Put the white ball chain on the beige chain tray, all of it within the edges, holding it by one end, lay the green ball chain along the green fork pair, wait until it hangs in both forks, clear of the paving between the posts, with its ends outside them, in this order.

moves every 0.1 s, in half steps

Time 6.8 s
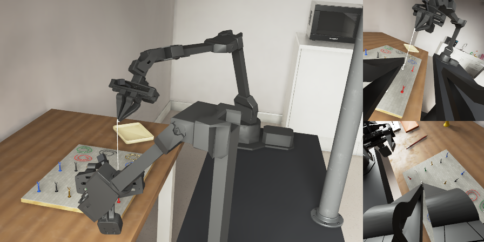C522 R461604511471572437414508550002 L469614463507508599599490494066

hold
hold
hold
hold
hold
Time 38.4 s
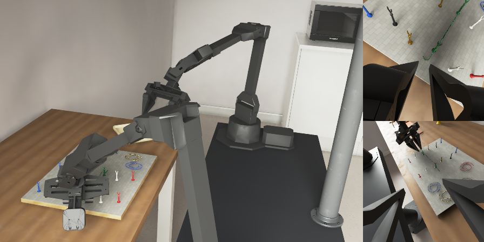C522 R482612535459563434419508559066 L442648470488580559598501518020

L501492502501500502500
L497458505504500505500
L495420504507502508510
L498390501509502508500
L500366494512502511511
L517366480514500510500
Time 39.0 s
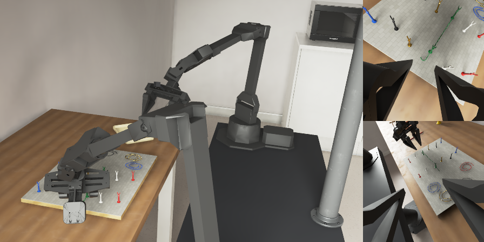C522 R482612535459563434419508559066 L443641469489580559599501517040

L535374466513500508510
L556380457515500508500
L565386454516500505510
L562398458514500506500
L550414466514500506500
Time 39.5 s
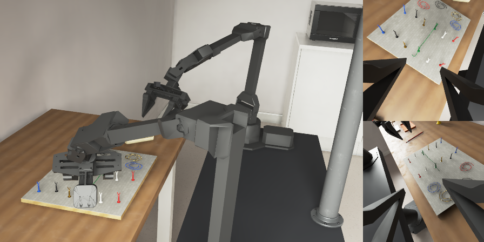C522 R482612535459563434420508559066 L452623463488576564599502517060

L535436477
hold
hold
hold
hold
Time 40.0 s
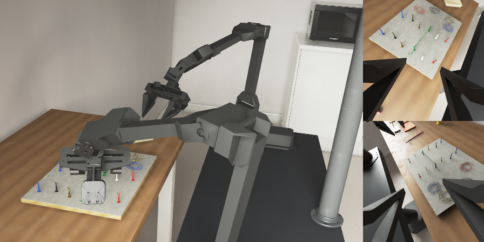C522 R482612535459563434419508559066 L456619460488574566599502516060

hold
hold
hold
hold
hold
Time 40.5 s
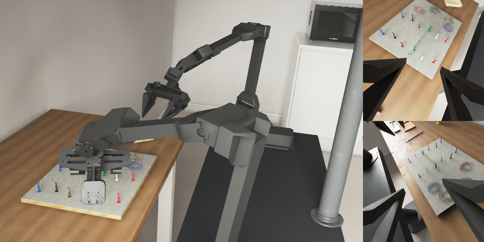C522 R482612535459563434420508559066 L456619460488574566599502516060

hold
hold
hold
hold
hold
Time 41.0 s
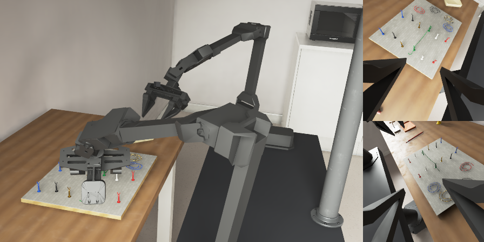C522 R482612535459563434420508559066 L456619460488574566599502516060

hold
hold
hold
hold
hold
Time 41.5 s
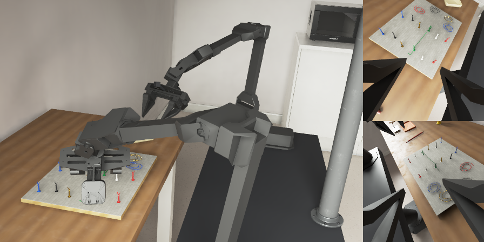C522 R482612535459563434420508559066 L456619460488574566599502516060

done
